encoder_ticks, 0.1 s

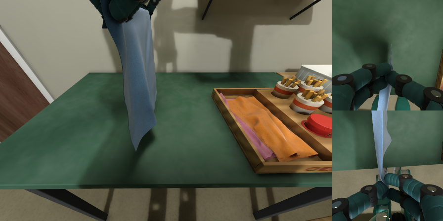R joints 104 29 -67 103 -79 97 7, 339 46 279, 0 -2 -100, 0 -100 2, 0, tips 0 -9 143, 12 4 145, -12 5 144. L joints 101 30 -67 61 -88 100 -37, 545 43 280, 0 2 -100, 0 -100 -2, 0, tips 0 5 142, 12 -4 144, -12 -7 145. Torso joints 486. Base. Head 0 40. Camera 193 0 273, 76 0 -64, 0 -100 0
3229,2376,1290,3217,1148,3149,2126,0,0,-9,143,12,4,145,-12,5,144,3194,2386,1287,2747,1048,3188,1628,0,0,5,142,12,-4,144,-12,-7,145,486,0,0,2048,2049,2504

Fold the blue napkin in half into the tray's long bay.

3228,2380,1291,3221,1149,3148,2125,0,0,2,138,12,-5,141,-12,-4,140,3196,2381,1286,2740,1048,3189,1626,0,0,-4,137,12,1,141,-12,3,141,486,1,-7,2048,2048,2504
